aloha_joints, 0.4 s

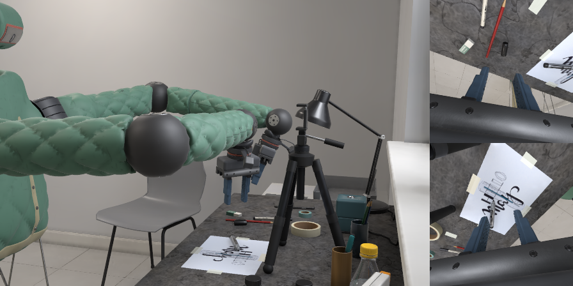R joints 94 1 -92 92 98 -81 136, 635 310 177, -8 11 -99, -72 -70 -2, 42. L joints 121 79 -127 98 106 -100 32, 617 640 160, -35 -10 -93, 25 -97 2, 42. Torso joints 572. Camera 983 -1078 554, -28 95 -15, 96 28 1
[2.108, 1.378, -2.209, 1.717, 1.853, -1.751, 0.555, 0.38, 1.642, 0.022, -1.612, 1.607, 1.711, -1.416, 2.374, 0.38, 0.572]

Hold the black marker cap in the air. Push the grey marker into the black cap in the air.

[1.992, 1.337, -2.203, 1.663, 1.910, -1.725, 0.608, 0.38, 1.577, -0.092, -1.653, 1.518, 1.647, -1.315, 2.658, 0.38, 0.570]
